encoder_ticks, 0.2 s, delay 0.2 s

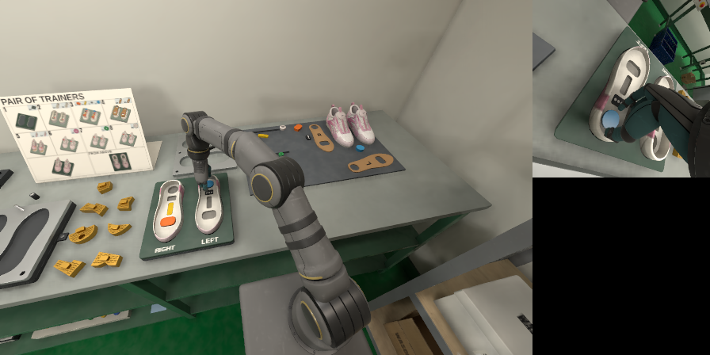R joints -14 48 25 53 -3 89 -133, 499 249 867, 36 -1 -93, -90 27 -35, 24, tips 12 14 105, 13 65 106, 6 37 56. Torso joints 420. Base. Head -12 48. Camera 17 143 1391, 65 -14 -74, -21 -98 0
1885,2597,2332,2651,2014,3061,537,24,12,14,105,13,65,106,6,37,56,420,0,0,2048,1912,2595

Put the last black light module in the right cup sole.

1876,2594,2334,2598,2014,3114,544,24,13,14,105,13,65,106,6,36,60,420,0,0,2048,1912,2595
